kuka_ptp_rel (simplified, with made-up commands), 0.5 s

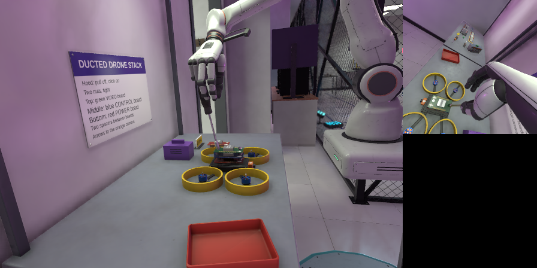R joints 8 12 96 13 88 -124, 574 68 1144, -1 0 -100, 20 98 0, 44, tips 21 33 176, 34 98 178, 9 100 178, -14 61 84, -31 57 77. Torso joints 562. Base. Camera 383 887 1215, 28 -93 -25, -96 -27 -8

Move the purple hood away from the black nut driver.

PTP_REL {A1 -3.75, A2 -13.20, A3 14.99, A4 4.68, A5 -31.74, A6 47.02}
GRIP(46.3)
SET_index({index_x -0.5, index_y 0.9, index_z -0.1})
SET_ring({ring_x 0.2, ring_y -3.9, ring_z 7.1})
SET_little({little_x 0.8, little_y -0.6, little_z 4.3})
